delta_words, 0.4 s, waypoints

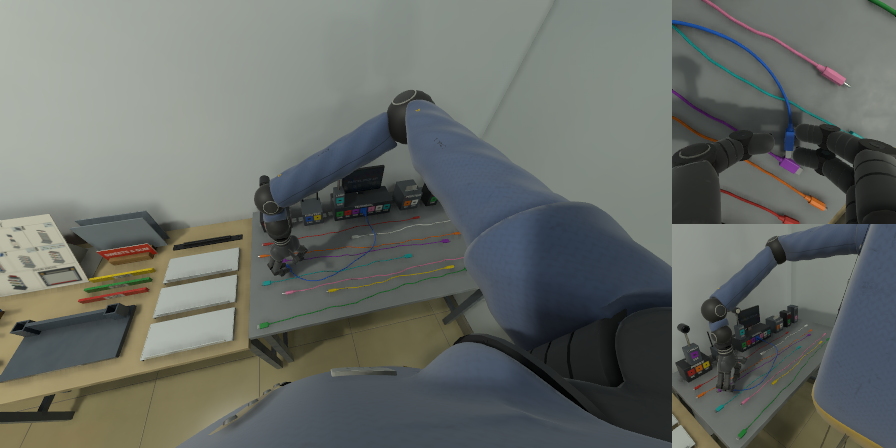R -184 808 450, 0 100 0, -78 0 -62, 22, tips 0 -23 159, 15 22 160, -15 22 160. Base. Head -12 50. Camera 1621, 0 77 64, 100 0 0

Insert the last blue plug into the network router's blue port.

R left 7 down 22 near 6 tipaway 2 open 1t500500500i500500500m500500500 B500500500
